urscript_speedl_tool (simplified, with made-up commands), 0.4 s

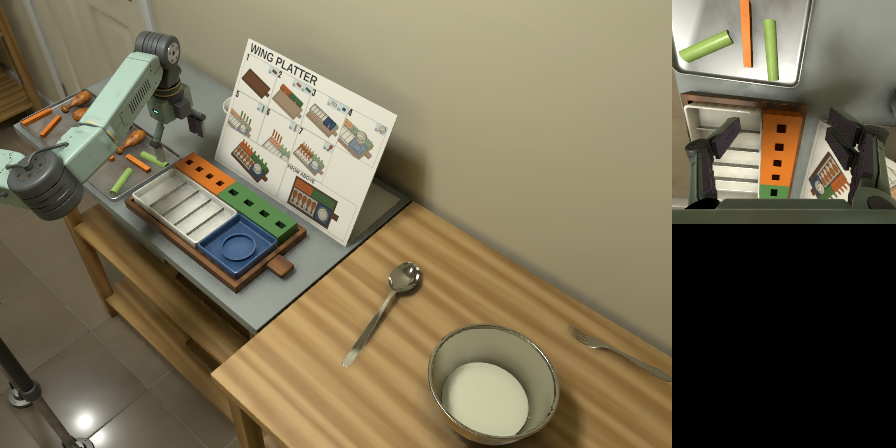R -356 951 1124, 0 100 0, 58 0 82, 104. Base. Camera 1035, 0 74 68, 100 0 0

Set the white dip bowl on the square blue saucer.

speedl(in_tool([0.126, 0.074, -0.002, 0.01, -0.01, -1.57]), a=5)
rq_move(34)
set_base([0.000, 0.000, 0.000])
